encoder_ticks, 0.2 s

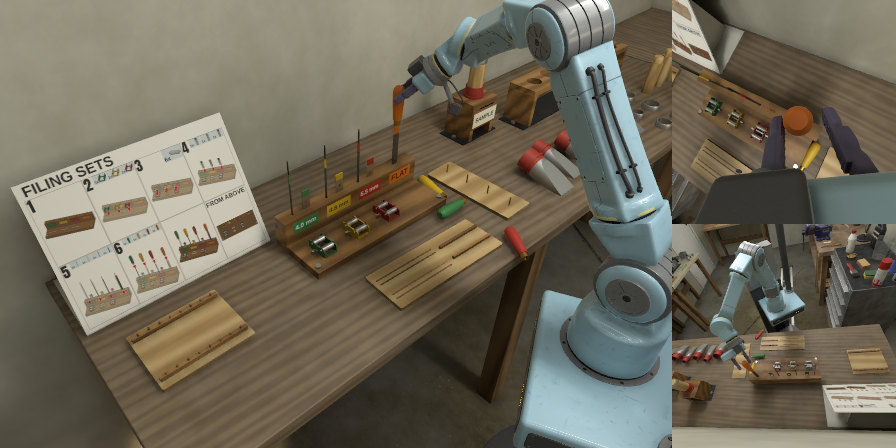R joints 20 29 -31 96 55 61 -115, 573 -320 262, 70 10 -70, 16 -99 1, 39. Torso joints 478. Camera 260 765 819, 31 -71 -63, -92 -39 -1
2280,2377,1696,3141,2673,2742,744,39,478

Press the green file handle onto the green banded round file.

2278,2376,1696,3143,2674,2740,745,39,478
